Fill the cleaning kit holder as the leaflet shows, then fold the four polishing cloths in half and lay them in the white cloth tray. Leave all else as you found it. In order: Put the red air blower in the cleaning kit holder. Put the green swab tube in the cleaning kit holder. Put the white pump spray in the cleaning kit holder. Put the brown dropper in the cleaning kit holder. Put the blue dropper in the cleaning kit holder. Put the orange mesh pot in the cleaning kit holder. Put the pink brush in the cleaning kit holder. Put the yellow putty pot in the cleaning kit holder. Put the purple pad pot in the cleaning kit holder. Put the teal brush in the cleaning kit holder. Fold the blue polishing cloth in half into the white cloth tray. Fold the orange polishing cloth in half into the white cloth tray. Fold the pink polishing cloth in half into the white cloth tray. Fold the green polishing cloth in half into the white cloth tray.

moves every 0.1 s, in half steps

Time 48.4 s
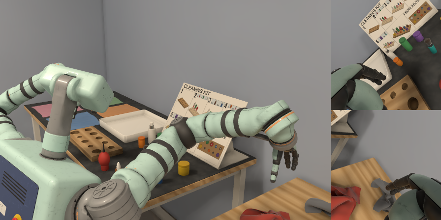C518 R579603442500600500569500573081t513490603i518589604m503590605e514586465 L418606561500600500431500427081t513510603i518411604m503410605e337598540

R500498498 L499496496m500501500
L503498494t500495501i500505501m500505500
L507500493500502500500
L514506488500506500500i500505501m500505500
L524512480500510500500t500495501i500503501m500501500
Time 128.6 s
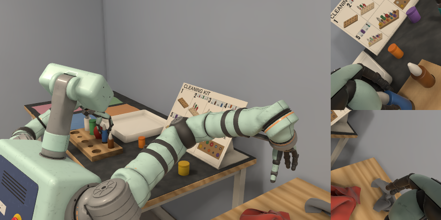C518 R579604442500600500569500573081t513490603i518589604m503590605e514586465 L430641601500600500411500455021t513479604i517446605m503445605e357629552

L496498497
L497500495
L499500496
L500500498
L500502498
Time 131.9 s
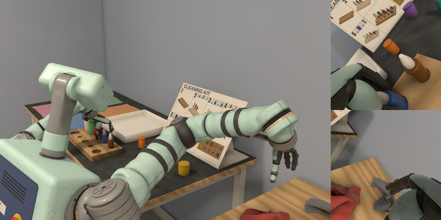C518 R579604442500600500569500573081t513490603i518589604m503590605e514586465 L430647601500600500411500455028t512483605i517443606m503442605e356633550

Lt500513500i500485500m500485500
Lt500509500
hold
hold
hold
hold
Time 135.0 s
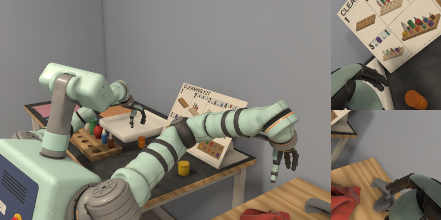C518 R579604442500600500569500573081t513490603i518589604m503590605e514586465 L470633603500600499435499424054t512494605i517428606m503427605e394623559

L537558498502488498500
L513572496
L503566496
L498552498
L498534498
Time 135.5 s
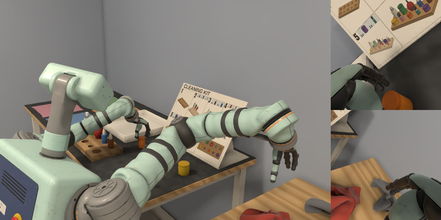C518 R579604442500600500569500573081t513490603i518589604m503590605e514585465 L473650603500600500438500421054t512494605i517428606m503427605e395632557

L498518498
L500506498
hold
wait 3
Lt500497500i501501500m501503500
Lt500494500i501503500m501505500
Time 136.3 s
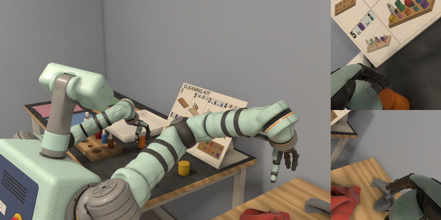C518 R579604442500600500569500573081t513490603i518589604m503590605e514585465 L473652603500600500438500421052t512493605i518428606m503429605e395633556

hold
Lt500495500i500504500m500505500
Lt500496500i500504500m500505500
Lt500496500i500504500m500505500
Lt500496500i500505500m500505500
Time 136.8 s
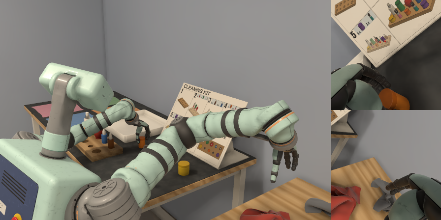C518 R579604442500600500569500573081t513490603i518589604m503590605e514585465 L473652603500600500438500421038t512486605i518434606m504436605e395633556

Lt500496500i500506500m500505500
Lt500496500i500506500m500505500
Lt500496500i500506500m500505500
Lt500496500i500507500m500505500
Lt500501500i500507500m499500500
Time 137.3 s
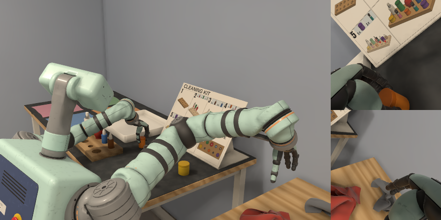C518 R579604442500600500569500573081t513490603i518589604m503590605e514585465 L473652603500600500438500421027t513483605i518443606m504442605e395633556

Lt500501500i500507500m500499500
Lt500494499i500503499m500502500
Lt501486497i499505498m500504499
hold
Lt501490498
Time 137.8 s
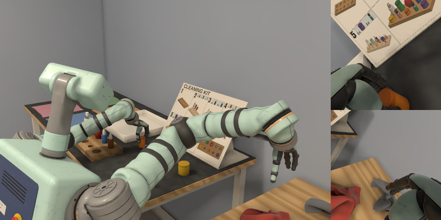C518 R579604442500600500569500573081t513490603i518589604m503590605e514585465 L473652603500600500438500421025t513481604i518444606m503442605e395633556

Lt501489498i500507498
Lt501488497i500508497m500505498
hold
hold
L499488496m501504499
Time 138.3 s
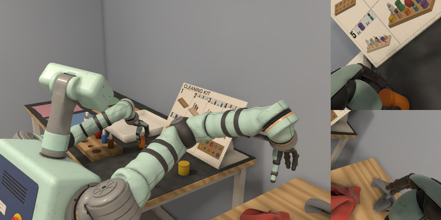C518 R579604442500600500569500573081t513490603i518589604m503590605e514585465 L473652603500600500438500421025t513481604i518445605m503443605e395633556

L499480496
L498466498
L498450498t501486497i499508498
L498436498
L498424498m500505498
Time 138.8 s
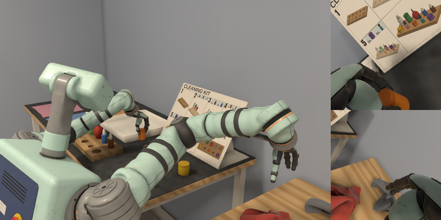C518 R579604442500600500569500573081t513490603i518589604m503590605e514585465 L473639603500600500438500421025t513481604i518444605m504442605e396628558

L496418497i500509498
L490416496
L470428497500494500500t501485497
L447444499500488500500i499509497
L431466500500484500500t501484496i499510497m500506498
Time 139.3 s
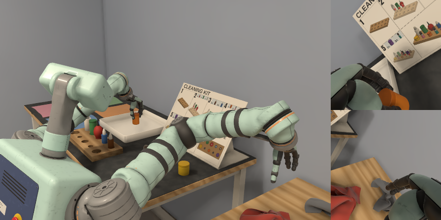C518 R579604442500600500569500573081t513490603i518589604m503590605e514585465 L465621603500600500443500418025t513481604i518445605m503443605e395618560

L421486500500480500500t501483496
L417496500500478500500
L415498499500478502500t502483496
L415498499498480502500
L417498500498480500500e437496489
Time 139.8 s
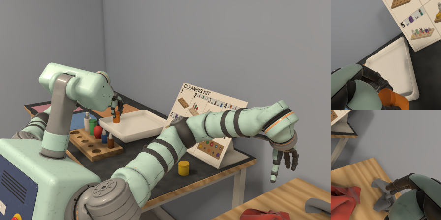C518 R579604442500600500569500573081t513490603i518589604m503590605e514585465 L442621604501600500460500408024t513481604i518445605m503443605e375616559

L417500500500480500500e439494487
L415500499500480502500e436488483
L414500501498478502500
L415498499498478500500
L415500499500480502500
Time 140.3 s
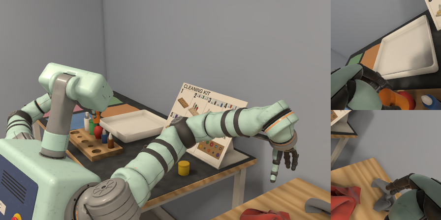C518 R579604442500600500569500573081t513490603i518589604m503590605e514585465 L419621604501600500479500402024t513481604i518445605m503443605e355611553

L419504498500480502500e450486473
L435522499500484502500e459512477
L454546498500488502500e473536483
L474564497
L490570498
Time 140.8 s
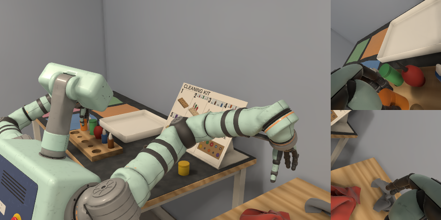C518 R579604442500600500569500573081t513490603i518589604m503590605e514586465 L406633605500600500490500400024t513481604i518445605m503443605e343616546

L498562498
L499548496
L499532496
L501518496
hold
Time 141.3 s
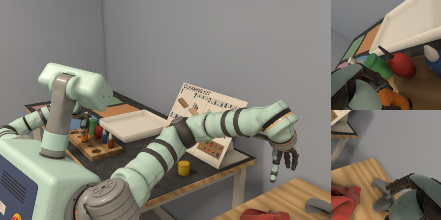C518 R579603442500600500569500573081t513490603i518589604m503590605e514586465 L406644605500600500490500400024t513481604i518445605m503443605e342624545

L499498496
hold
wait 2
L501498496
hold
L501498496
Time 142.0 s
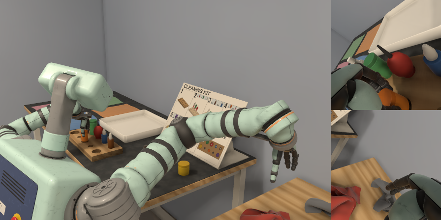C518 R579604442500600500569500573081t513490603i518589604m503590605e514586465 L406644604500600500490500400024t513481604i518445605m503443605e342624544

L501500496
L501500496
L498500498
L498502498
L501502496
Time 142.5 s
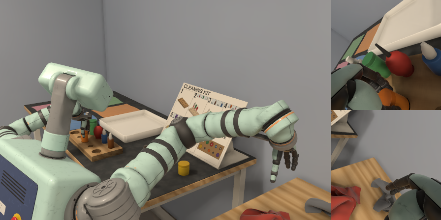C518 R579604442500600500569500573081t513490603i518589604m503590605e514586465 L406646604500600500490500400024t513481604i518445605m503443605e342625544

L501502496e506514501
L498504498
L498504498
L500504498
L501506496
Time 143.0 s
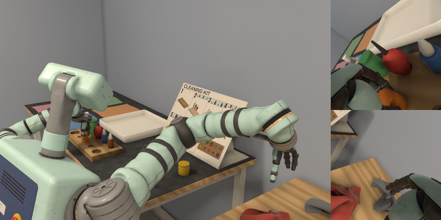C518 R579604442500600500569500573081t513490603i518589604m503590605e514586465 L406648604500600500490500400024t513481604i518445605m503443605e343627544

L499506496
L498502498
L500500498
L501500496
L499502496
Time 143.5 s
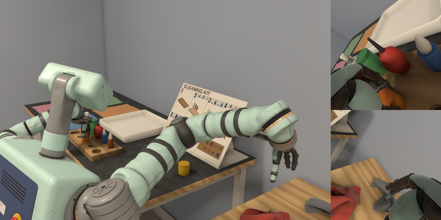C518 R579603442500600500569500573081t513490603i518589604m503590605e514586465 L406650604500600500490500400024t513481604i518445605m503443605e343628544

L498502498t500483496
L498504498
hold
L498496498
hold
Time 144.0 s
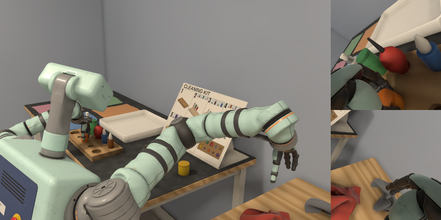C518 R579604442500600500569500573081t513490603i518589604m503590605e514586465 L406650604500600500490500400024t512481604i518445605m503443605e343628544

hold
L498498498
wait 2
Lt501487497i499508498m501504499
Lt500496499i500503499m500502499
Lt500501500i500499500m500499500
Lt500501500i500499500m500499500
Lt500501500i500498500m500498500
Lt500502500i500497500m500497500
Lt500505500i500492500m500494500
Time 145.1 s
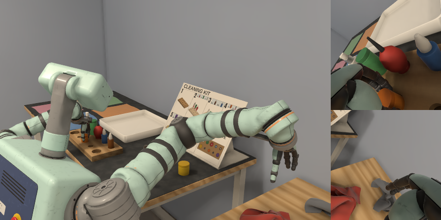C518 R579604442500600500569500573081t513490603i518589604m503590605e514586465 L406650604500600500490500400030t512483605i518442605m503440605e342628544

Lt501509500i500488500m500491500
Lt501506500
Li500495500
hold
hold
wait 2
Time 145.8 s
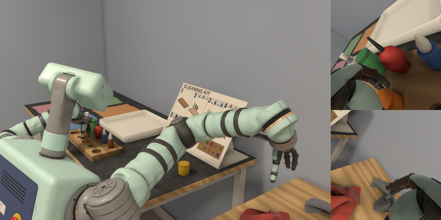C518 R579604442500600500569500573081t513490603i518589604m503590605e514586465 L406650604500600500490500400047t513491605i518431605m503431605e342628544

L500490498
L500480498
L499466496
L499454494
L501438492
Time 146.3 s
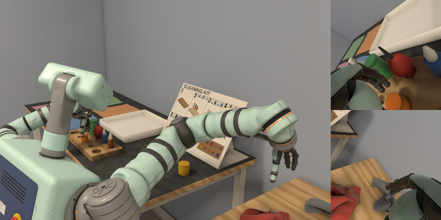C518 R579603442500600500569500573081t513490603i518589604m503590605e514586465 L406642604500600500490500400047t513491605i518431605m503431605e342624545

L507430485
L521444461500508500500e503466507
L533466439500518498500
L539482428500520498500
L542490424500520500500
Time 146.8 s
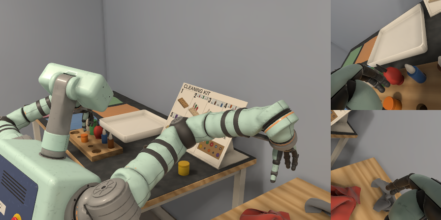C518 R579603442500600500569500573081t513490603i518589604m503590605e514586465 L414632591500600501478501402047t513491605i518431605m503431605e342615545

L542494422498520500500e507486505
L544494424498520500500
L547494427498518500500
L549492427498518498500e522468512
L549492429498524498500e528482515
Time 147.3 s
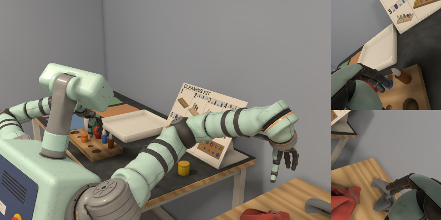C518 R579604442500600500569500573081t513490603i518589604m503590605e514586465 L426631573500600501463501407047t513491605i518431605m503431605e344607547

L551494432498528500500e537492521
L554494432498528500500e548506529
L558494435498526498500e557518532
L560494435498526498500e563522533
L560492433500526498500e576518531
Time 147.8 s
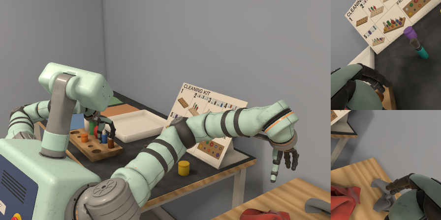C518 R579604442500600500569500573081t513490603i518589604m503590605e514586465 L442630554500600500439500420047t513491605i518431605m503431605e357607554

L559492431500526500500e582520531
L559492431498526500500e585518525
L558492433498526498500e584516519
L556492433498524498500e587514515
L556494433498524500500e590512510
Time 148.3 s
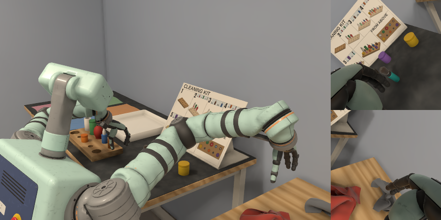C518 R579604442500600500569500573081t513490603i518589604m503590605e514586465 L458629535500600500422500437047t513491605i518431605m503431605e380610560

L558492435500524500500e589510503
L556492435500524498500e586510497
L554494432498526498500e585514492
L554496436498526498500e581520488
L551502442500524498500e574528482
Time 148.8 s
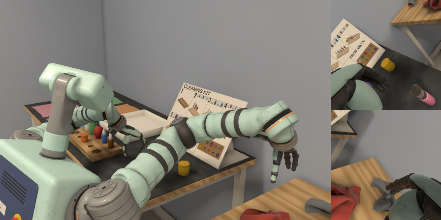C518 R579604442500600500569500573081t513490603i518589604m503590605e514586465 L474628518500600500410500457047t513491605i518431605m503431605e404611559

L538524456500518498500
L524550470498510500500
L511566486
L501570496e492582486
L498560498500500498500e488576486
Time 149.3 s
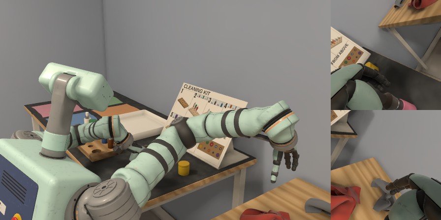C518 R579604442500600500569500573081t513490603i518589604m503590605e514586465 L479644513500600500407500463047t513491605i518431605m503431605e411626555

L498546498e488558488
L496530497
L496518499
L498506500
hold
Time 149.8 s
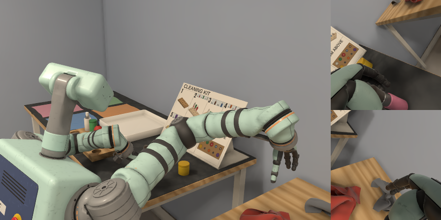C518 R579604441500600500569500573081t513490603i518589604m503590605e514585465 L479651513500600500407500463047t513491605i518431605m503431605e409635553

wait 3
L498496500
hold
L498498500
hold
hold
Lt500496500i500503500m500502500
Lt500494500i500505500m500505500
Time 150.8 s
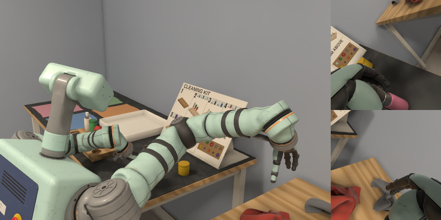C518 R579604441500600500569500573081t513490603i518589604m503590605e514586465 L479651513500600500407500463044t513489605i518432606m503432605e408635553

Lt500494500
Lt500495500i500505500m500505500
Lt500496500i500505500m500504500
Lt500496500i500506500m500504500
Lt500496500i500506500m500504500
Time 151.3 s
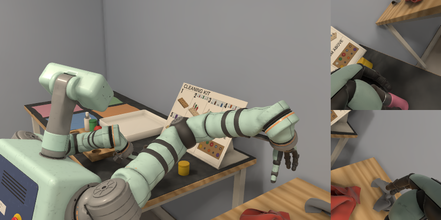C518 R579604441500600500569500573081t513490603i518589604m503590605e514586465 L479651513500600500407500463030t513482605i518441606m503439605e408635553

Lt500496500i500506500m500504500
Lt500496500i500506500m500504500
Lt500495500i500506500m500504500
Lt500495500i500506500m500504501
Lt500495500i500506500m500504501
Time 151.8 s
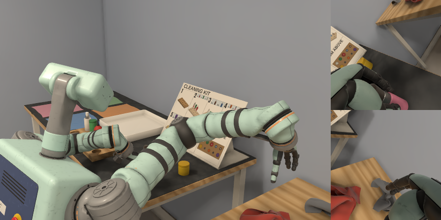C518 R579604441500600500569500573081t513490603i518589604m503590605e514586465 L479651513500600500407500463018t513477605i518448606m503445606e408635553

Lt500501500i500501500m500505500
Lm500506499
Lt500496499i499505499m500501499
Lt501488497i499508498m500501499
Lt501485496i499509497m500501499
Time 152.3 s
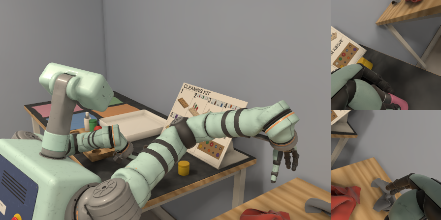C518 R579604441500600500569500573081t513490603i518589604m503590605e514586465 L479651513500600500407500463015t513477605i518450606m503448605e408635553

L498496498m500503499
hold
Lt501488497
hold
hold
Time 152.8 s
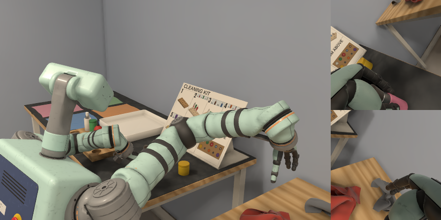C518 R579604441500600500569500573081t513490603i518589604m503590605e514586465 L479651513500600500407500463015t512476604i518450606m503447605e409635553

L498490498
L498480498
L498468500
L496454501
L486444512
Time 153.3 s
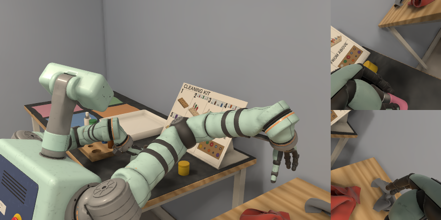C518 R579604441500600500569500573081t513490603i518589604m503590605e514586465 L479643513500600500407500463015t512476604i518450606m503447605e410628555

L474442524500498500500e475462516
L464458534500488500500e461470515
L458476543500480500500t502487497i500510497m501504499e449474515
L451486550500478500500t502486496m501505498e435482513
L446490555500478502500t502484496i499511496e425488509
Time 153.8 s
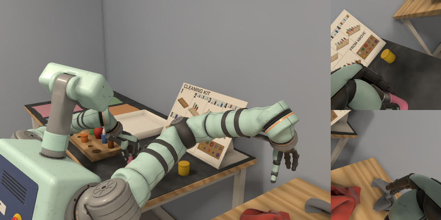C518 R579604442500600500569500573081t513490603i518589604m503590605e514586465 L467635525501600500413501450014t512476605i519451606m504447606e397619559

L443492557500478502500e422492505
L443494559502478500500
L445494559502480500500t503484495
L445492559500480502500
L443492557500480502500e429494486
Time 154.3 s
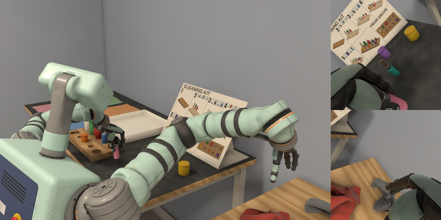C518 R579604442500600500569500573081t513490603i518589604m503590605e514585465 L454634541501600500424500435014t512476605i518451606m504447606e373615559

L443492557502480500500
L445492557502478500500
L445492557502478502500e435488478
L445492557500480502500e443494476
L443492559500480500500e450496473
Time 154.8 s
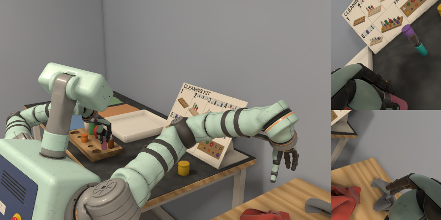C518 R579603442500600500569500573081t513490603i518589604m503590605e514586465 L437632559501600499439500420014t512476605i518451606m504447606e354612552

L443492559502478500500e452502475
L443494557502478502500e463508479
L443494557502480502500e471514481
L443492559502480500500e476524484
L443494557500478500500e482522487
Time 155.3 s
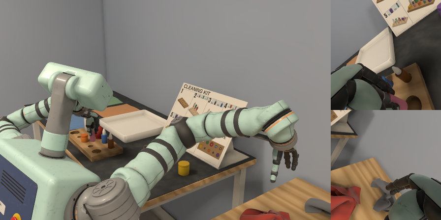C518 R579604442500600500569500573081t513490603i518589604m503590605e514585465 L421631576501600500456500410014t512476605i518451606m504447606e343615546

L445494557500476502500e489518492
L447492558502474502500
L451496558502474502500
L455496561502480502500
L456496563502486500500e508518503
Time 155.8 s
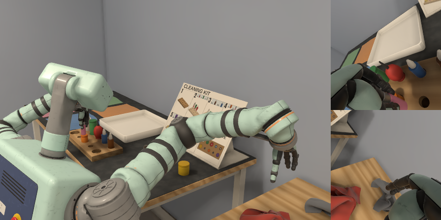C518 R579603442500600500569500573081t513490603i518589604m503590605e514586465 L408630593500600500476500403014t512476605i518451606m504447606e340618544

L460496568502488500500e515520509
L463500571502488500500e520514512
L467500571502486500500e522506514
L470502568502486502500e526504517
L476520559502488502500
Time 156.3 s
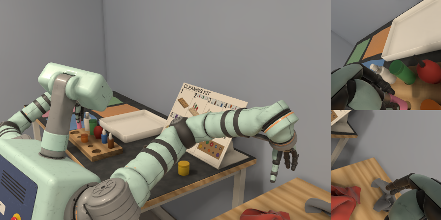C518 R579604442500600500569500573081t513490603i518589604m503590605e514586465 L398631613500600499487499401014t512476605i518451606m504447606e344621546

L482538544502492500500
L490546523502496500500
L497544506502498500500
L500530498t503487496i499510496
L503518496t503489497i499509497m500504499
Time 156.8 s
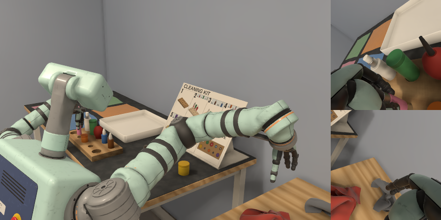C518 R579603442500600500569500573081t513490603i518589604m503590605e514586465 L396642618500600500490500400014t513476605i518451606m504448605e346627546

L501508496
hold
hold
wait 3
L501496494
hold
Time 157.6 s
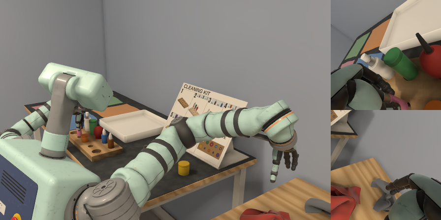C518 R579604442500600500569500573081t513490603i518589604m503590605e514586465 L396643618500600500490500400014t514476605i518451606m504448606e346628546

L501494496
hold
Lt500488497
hold
L498498498
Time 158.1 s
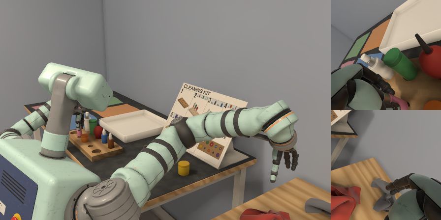C518 R579604442500600500569500573081t513490603i518589604m503590605e514586465 L396643618500600500490500400014t513476605i518451606m504448606e346628546

hold
L500500498
L500502498
hold
L499500496
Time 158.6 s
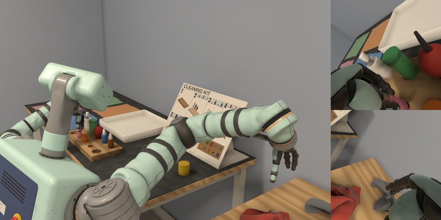C518 R579604442500600500569500573081t513490603i518589604m503590605e514586465 L396644618500600500490500400014t513476605i518451606m504448606e346629546

L499500496
L501500496
L501502496
L500504498
L498506498
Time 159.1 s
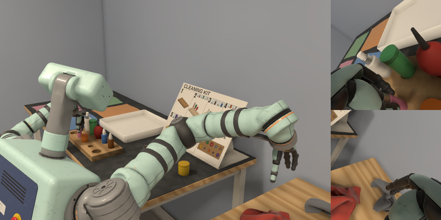C518 R579604442500600500569500573081t513490603i518589604m503590605e514586465 L396646618500600500490500400014t513476605i518451606m504448606e346630545

L499506496
L499504496
L500504498
L500502498
L501502496
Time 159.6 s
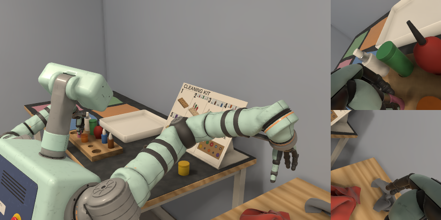C518 R579604442500600500569500573081t513490603i518589604m503590605e514586465 L396648618500600500490500400014t513476605i518451606m504448606e345631545

hold
L499502496
L498504498
L500496498t501486496i500509496m500504498
Li500510496
